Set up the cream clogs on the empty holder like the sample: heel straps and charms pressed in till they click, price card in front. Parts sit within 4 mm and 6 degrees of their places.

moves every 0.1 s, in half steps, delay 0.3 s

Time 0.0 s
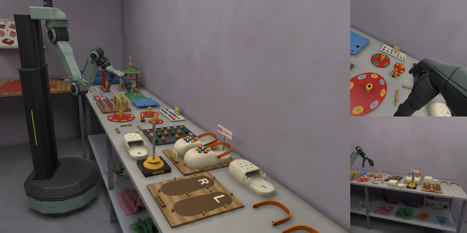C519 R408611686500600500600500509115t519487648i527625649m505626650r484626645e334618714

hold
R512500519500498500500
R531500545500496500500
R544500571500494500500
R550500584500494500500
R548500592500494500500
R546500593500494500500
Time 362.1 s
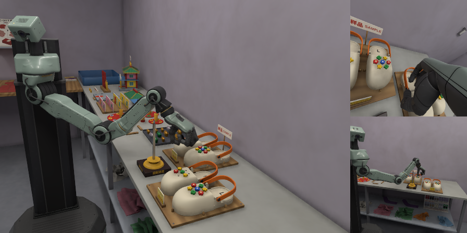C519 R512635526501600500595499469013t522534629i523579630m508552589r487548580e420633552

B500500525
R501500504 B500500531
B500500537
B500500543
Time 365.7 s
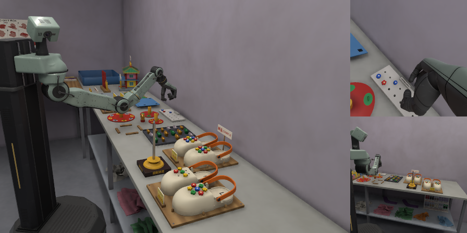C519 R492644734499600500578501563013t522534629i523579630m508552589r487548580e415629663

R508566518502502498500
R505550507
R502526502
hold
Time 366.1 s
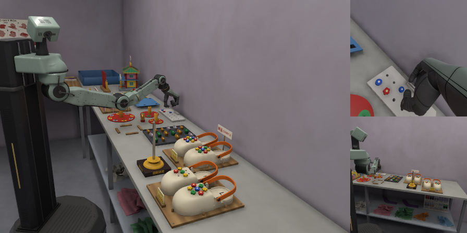C519 R496660742499600500579501561013t522534629i523579630m508552589r487548580e414627665

R498500500
hold
hold
hold
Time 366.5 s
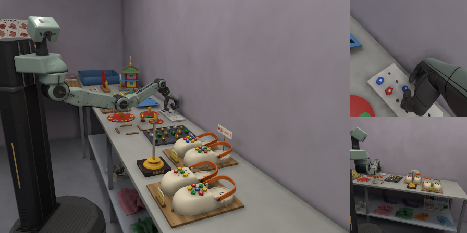C519 R496663742500600500580500561013t522534629i523579630m508552589r487548580e413629664

R500508498
R500516498
R500518500
R502514500500500498500
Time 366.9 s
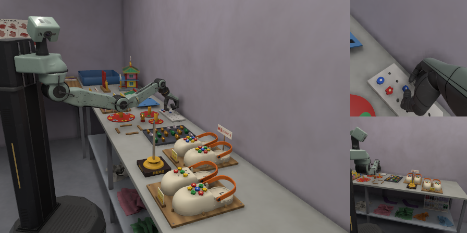C519 R496664742500600500580500561013t522534629i523579630m508552589r487548580e413629664

R500508500
hold
hold
Rt500501500i500499500
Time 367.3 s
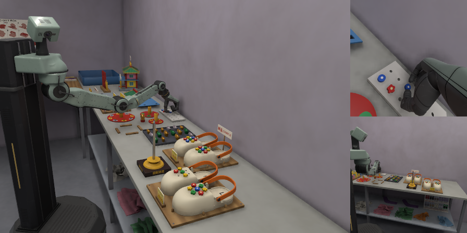C519 R496667742500600501580499561013t522534629i523579630m508552589r487548580e413631664

Rt500505500i500495501
hold
Ri500495500
Ri501494500
Rt500501500i501494500
Rt500497499i500499499
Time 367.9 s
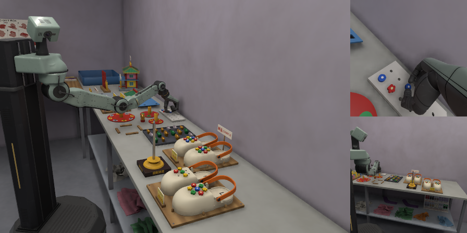C519 R496667742500600501580499561006t522538629i524575631m508552589r487548580e413631664

Rt500500498i500499498m500500499r500500499
R500500500t501502498i501498498m500500496r500500496
R500492500
R500482500t500503500i500497499m500500496r500500496
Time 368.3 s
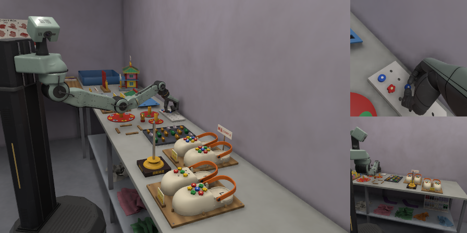C519 R496667742500600501580499561005t522537628i524571631m508552589r487548580e413631664

R500472500i500496499m500500496r500500497
R500468500t500503499m500500496r500500497
R500478498t501504499m500500496r500500497
Rm500500497r500501497
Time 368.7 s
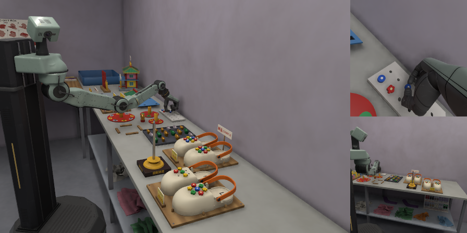C519 R496665742500600501580499561004t522538628i524570630m508552584r487548575e413630664

R500500500m500501497
hold
Rr500502498
hold
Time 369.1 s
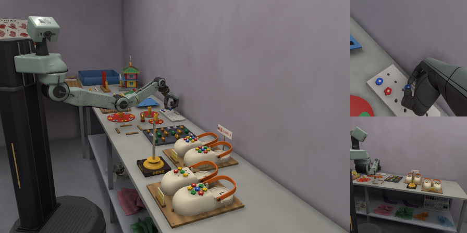C519 R496661742500600501580499561004t523538629i524570631m508553579r487549571e413628664

R494490491500496500500
R484474478500486500500
R476460466500476500500
R470448457500470502500
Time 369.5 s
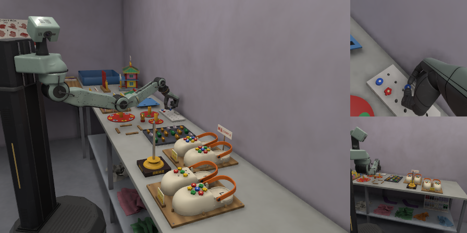C519 R495660742501600501579499562005t523538629i524570631m508553578r487551569e413629664

R467446452500466502500
R467444454500464502500
R467446454498466502500
R468446457498468502500
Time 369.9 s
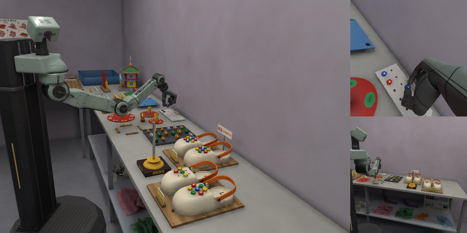C519 R489650733501600501564499577005t523538629i524570631m508553578r487551569e415635659

R473454462500472502500t500505498
R480462469500478502500
R486476479499486504500
hold
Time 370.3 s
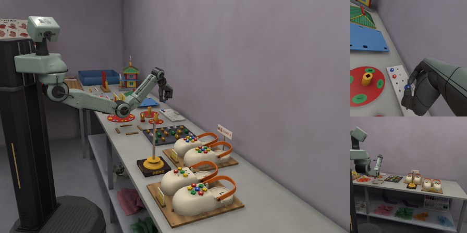C519 R482638724501600501544499590005t523538629i524570631m508553578r487551569e418635654

R498498498500498502500
hold
R500498500
hold
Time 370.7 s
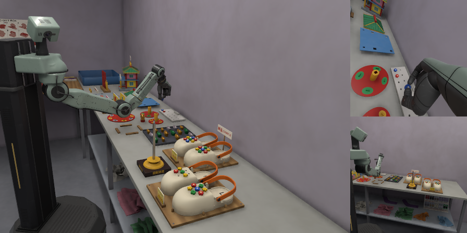C519 R480635721500600501538499593005t522538629i524570631m508553578r487551569e420634653

hold
hold
R500500502
hold
hold
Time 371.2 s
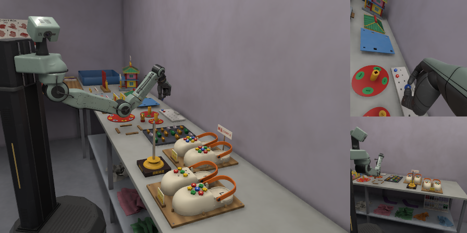C519 R480635721500600501538500593005t522538629i524570631m508553578r487551569e420633653

hold
B500500499
B500500494
B500500487
B500500479
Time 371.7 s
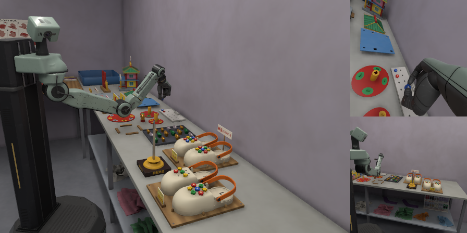C519 R480635721500600501538500593005t522538629i524570631m508553578r487551569e420633653

R501498496 B500500472
B500500466
R500500498 B500500461
R500500498 B500500455
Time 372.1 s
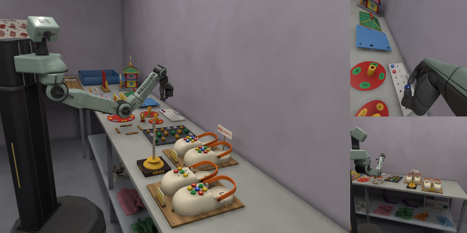C519 R487635711500600500543500590005t522538629i524570631m508553578r487551569e423633647

B500500450
B500500446
R500500498 B500500442
B500500439
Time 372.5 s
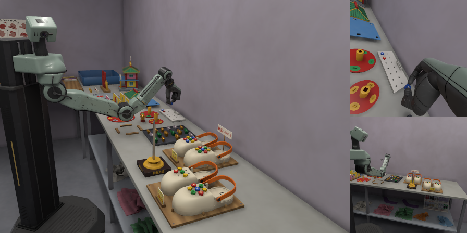C519 R501635687500600500555500583005t522538629i524570631m508553578r487551569e428633633

B500500437
B500500435
B500500434
B500500433
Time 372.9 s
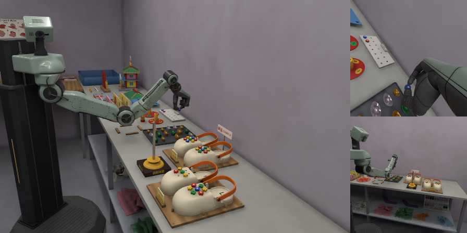C519 R514635652500600501570500572005t522538629i524570631m508553578r487551569e432633613

B500500434
B500500435
B500500438
B500500440
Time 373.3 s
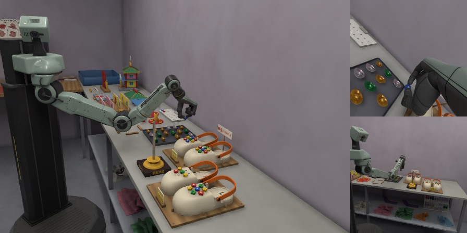C519 R520635611500600501583500555005t522538629i524570631m508553578r487551569e432633589

B500500443
B500500447
R500498500498500500500 B500500452
B500500457
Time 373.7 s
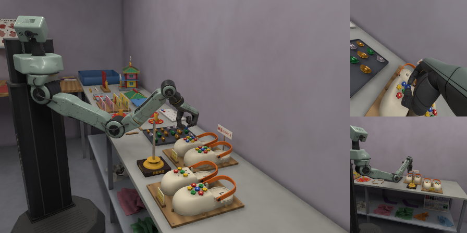C519 R518635574500600501592500539005t522538629i524570631m508553578r487551569e427633569

R500500502 B500500462
R500500502 B500500468
B500500475
R502500502 B500500482
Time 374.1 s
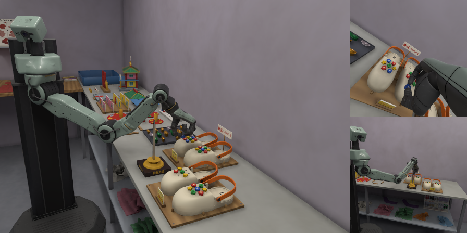C519 R512635547500600500597500526005t522538629i524570631m508553578r487551569e422633555

B500500488
R502500502
B507500495
B521500489
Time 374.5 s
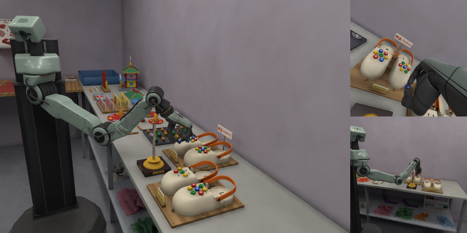C519 R509635536500600500598500520005t522538629i524570631m508553578r487551569e419633549

B534499482
B542499477
R499502494 B543499477
B537499481
